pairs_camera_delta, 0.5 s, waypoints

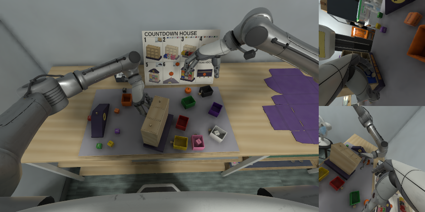R 173 -130 604, 0 57 82, -97 -19 13, 104, tips 9 -10 133, 25 112 135, 6 113 135, -11 113 131. L -44 11 743, 62 52 59, 15 -82 56, 59, tips 12 -13 134, 26 -89 136, 7 -88 135, -11 -44 71. Base. Head -2 55. Camera 687, 0 -56 -83

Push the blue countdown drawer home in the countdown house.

R: position x=+0 y=+0 z=+0 thumb thumb_x=+0 thumb_y=+0 thumb_z=+0 index index_x=+0 index_y=+0 index_z=+0 middle middle_x=+0 middle_y=+0 middle_z=+0 ring ring_x=+0 ring_y=+0 ring_z=+0 | L: position x=-7 y=-2 z=+0 rotation rx=+0.0 ry=+0.0 rz=-0.1 grip=+1 thumb thumb_x=+0 thumb_y=+0 thumb_z=+0 index index_x=+0 index_y=+0 index_z=+0 middle middle_x=-1 middle_y=-1 middle_z=+0 ring ring_x=-1 ring_y=+0 ring_z=-1 | base forward=+0 left=+0 turn_left=+0.0
